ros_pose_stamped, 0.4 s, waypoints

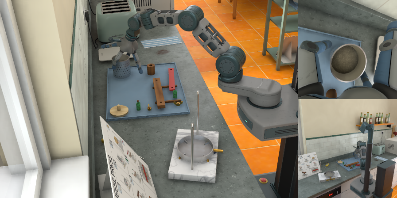R 664 -457 1000, 35 -27 -90, -60 -80 0, 117, tips 0 -68 157, 123 0 139, 0 67 157, -123 0 139. Base. Camera 767 1416 1927, -11 -84 -53, -99 16 -6
pose: {position: {x: 0.6644, y: -0.4574, z: 1.0001}, orientation: {x: 0.923, y: -0.310, z: 0.214, w: 0.074}}
gripper: {position: 0.1166}
thumb: {thumb_x: 0.0000, thumb_y: -0.0681, thumb_z: 0.1571}
index: {index_x: 0.1234, index_y: 0.0000, index_z: 0.1387}
middle: {middle_x: 0.0000, middle_y: 0.0675, middle_z: 0.1574}
ring: {ring_x: -0.1233, ring_y: 0.0000, ring_z: 0.1387}
base: {forward: 0.0000, left: 0.0000, turn_left: 0.000}

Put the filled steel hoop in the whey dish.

pose: {position: {x: 0.6641, y: -0.4572, z: 1.0003}, orientation: {x: 0.923, y: -0.310, z: 0.214, w: 0.074}}
gripper: {position: 0.0921}
thumb: {thumb_x: 0.0000, thumb_y: -0.0547, thumb_z: 0.1572}
index: {index_x: 0.1238, index_y: 0.0000, index_z: 0.1382}
middle: {middle_x: 0.0000, middle_y: 0.0557, middle_z: 0.1573}
ring: {ring_x: -0.1237, ring_y: 0.0000, ring_z: 0.1384}
base: {forward: 0.0001, left: 0.0000, turn_left: 0.000}
